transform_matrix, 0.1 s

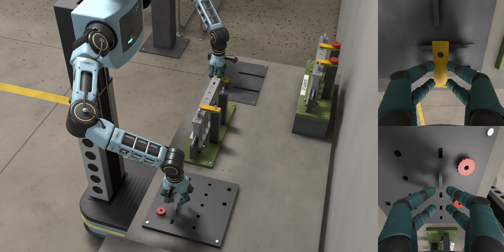R 436 -421 60, 0 17 -99, -100 -1 0, 16, tips 18 -16 131, 19 16 131, -19 16 131, -19 -16 131. L 375 326 33, 1 0 -100, -4 -100 0, 17, tips 19 16 130, 19 -17 130, -19 -17 130, -19 16 130. Base. Camera 779 -1359 1319, -23 70 -68, 95 31 0
right matrix: 0.005 -1.000 -0.002 0.436 -0.985 -0.005 0.172 -0.421 -0.172 0.001 -0.985 0.060; gripper: 0.016; thumb: 0.018 -0.016 0.131; index: 0.019 0.016 0.131; middle: -0.019 0.016 0.131; ring: -0.019 -0.016 0.131
left matrix: 0.999 -0.040 0.006 0.375 -0.040 -0.999 -0.001 0.326 0.006 0.000 -1.000 0.033; gripper: 0.017; thumb: 0.019 0.016 0.130; index: 0.019 -0.017 0.130; middle: -0.019 -0.017 0.130; ring: -0.019 0.016 0.130
base: 0.000 0.000 0.000

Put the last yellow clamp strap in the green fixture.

right matrix: 0.005 -1.000 -0.002 0.436 -0.985 -0.005 0.172 -0.420 -0.172 0.001 -0.985 0.060; gripper: 0.017; thumb: 0.018 -0.017 0.131; index: 0.019 0.017 0.131; ring: -0.019 -0.017 0.131
left matrix: 0.999 -0.040 0.007 0.375 -0.040 -0.999 -0.001 0.326 0.007 0.001 -1.000 0.034; gripper: 0.002; thumb: 0.019 -0.009 0.116; index: 0.019 0.021 0.106; middle: -0.019 0.020 0.106; ring: -0.019 -0.020 0.107
